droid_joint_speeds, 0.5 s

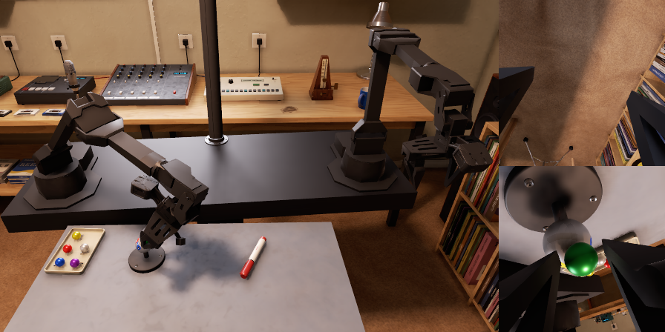R joints 53 47 60 -15 111 167, 356 -162 82, -17 -63 -76, 92 -38 10, 31. L joints 2 -5 100 -4 84 2, 396 473 233, 1 6 -100, 0 100 6, 66. Camera 977 30 682, -84 7 -54, 8 100 -1

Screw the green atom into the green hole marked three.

[0.00, 0.00, 0.00, 0.00, 0.00, -1.70, 0.53, 0.00, 0.00, 0.00, 0.00, 0.00, 0.00, 0.00]
